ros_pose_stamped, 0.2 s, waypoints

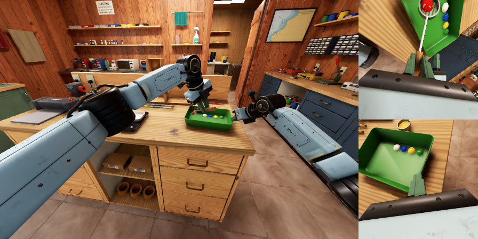R 693 -194 65, 66 29 -69, 40 -92 -1, 0. L 625 -34 145, 24 -39 -89, 62 -65 45, 17. Camera 110 13 379, 86 12 -50, 14 -99 0
right_pose: {position: {x: 0.6925, y: -0.1935, z: 0.0653}, orientation: {x: -0.902, y: -0.184, z: -0.382, w: 0.083}}
right_gripper: {position: 0.0000}
left_pose: {position: {x: 0.6247, y: -0.0342, z: 0.1452}, orientation: {x: 0.906, y: 0.350, z: 0.041, w: 0.234}}
left_gripper: {position: 0.0167}

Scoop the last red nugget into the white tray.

right_pose: {position: {x: 0.6926, y: -0.1935, z: 0.0593}, orientation: {x: -0.904, y: -0.185, z: -0.376, w: 0.082}}
right_gripper: {position: 0.0002}
left_pose: {position: {x: 0.6278, y: -0.0148, z: 0.1523}, orientation: {x: 0.910, y: 0.348, z: 0.053, w: 0.219}}
left_gripper: {position: 0.0000}
